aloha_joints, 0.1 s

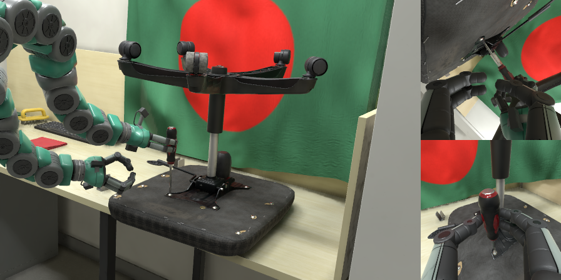R joints -8 10 5 31 42 -19 67, 777 -326 236, 82 -49 -29, -52 -85 -2, 25, tips 0 -21 144, 12 21 146, -12 21 146. L joints -30 16 -12 30 5 -24 -114, 682 -266 157, 75 -65 -13, 57 53 63, 12, tips 0 15 129, 12 -14 130, -12 -14 130. Camera -406 -931 591, 90 36 -25, 39 -92 7
[-0.520, 0.276, -0.211, 0.529, 0.088, -0.420, -1.985, 0.10, 0.000, 0.015, 0.129, 0.012, -0.014, 0.130, -0.012, -0.014, 0.130, -0.135, 0.181, 0.087, 0.537, 0.728, -0.338, 1.168, 0.20, 0.000, -0.021, 0.144, 0.012, 0.021, 0.146, -0.012, 0.021, 0.146]

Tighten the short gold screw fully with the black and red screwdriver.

[-0.519, 0.276, -0.211, 0.528, 0.087, -0.420, -1.985, 0.10, 0.000, 0.015, 0.129, 0.012, -0.014, 0.130, -0.012, -0.014, 0.130, -0.144, 0.184, 0.091, 0.533, 0.752, -0.340, 1.158, 0.08, 0.000, 0.007, 0.131, 0.012, -0.002, 0.136, -0.012, 0.000, 0.138]
